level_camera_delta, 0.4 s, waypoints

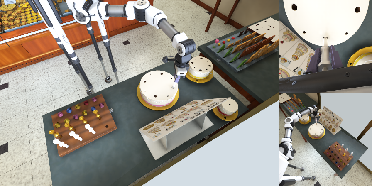R 197 638 511, -1 100 1, 2 -1 100, 22. Base. Camera 825, -3 84 54, 100 3 0

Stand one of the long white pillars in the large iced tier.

R500546500500500500491 B500500500
